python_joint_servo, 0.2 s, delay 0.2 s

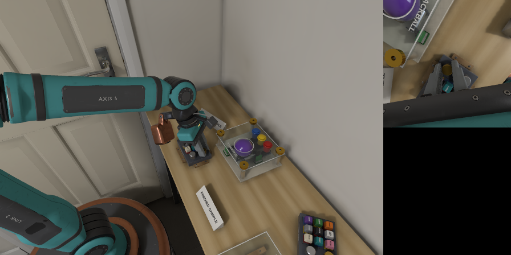R joints 3 -17 130 -17 58 -117, 492 -76 38, 17 -26 -95, -84 -54 0, 19. Camera 212 -483 632, 36 61 -70, 82 -57 -7
arm.servo_j([0.046, -0.297, 2.265, -0.303, 1.007, -2.043])
arm.gripper.move(0.019)

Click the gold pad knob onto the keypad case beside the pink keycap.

arm.servo_j([0.046, -0.297, 2.266, -0.302, 1.008, -2.044])
arm.gripper.move(0.034)
